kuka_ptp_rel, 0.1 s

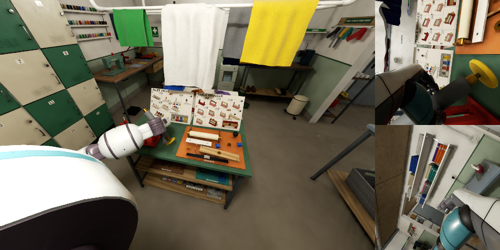R joints -28 20 50 136 52 -12 87, 397 -562 411, 91 39 15, 39 -92 3, 119, tips 21 -14 152, 30 130 154, 6 130 155. L joints 1 57 4 118 1 -72 14, 554 632 180, 3 73 -68, -100 -2 -6, 36, tips 23 -30 153, 30 -86 154, 6 -86 154. Torso joints 540. Base. Head 37 39. Camera 135 52 749, 62 47 -63, 61 -79 0

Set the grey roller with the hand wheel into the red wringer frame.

R: PTP_REL {A1 0.04, A2 0.03, A3 -0.02, A4 -0.05, A5 -0.01, A6 -0.02, A7 0.00}
L: PTP_REL {A1 -1.55, A2 -0.81, A3 3.66, A4 0.93, A5 1.04, A6 1.02, A7 1.42}
L: GRIP(21.0)
L: SET_index({index_x 0.0, index_y 0.0, index_z 0.9})
